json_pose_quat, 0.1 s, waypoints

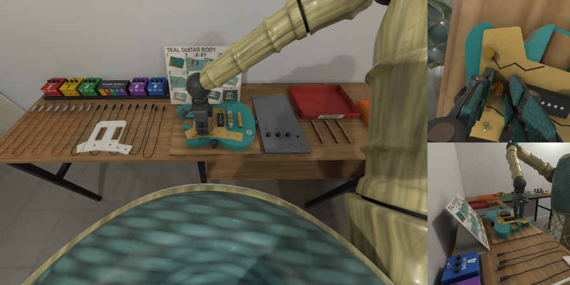R 577 116 83, 0 0 -100, 99 13 0, 26. Base. Head 7 55. Camera 122 8 635, 57 7 -82, 12 -99 0
{"arm": {"position": [0.577, 0.116, 0.083], "rotation": [0.001, -0.659, -0.752, 0.000], "gripper": 0.026}, "base": [0.000, 0.000, 0.000], "head": [0.119, 0.960]}

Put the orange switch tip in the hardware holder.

{"arm": {"position": [0.576, 0.116, 0.084], "rotation": [-0.004, -0.658, -0.753, 0.000], "gripper": 0.000}, "head": [0.119, 0.959]}
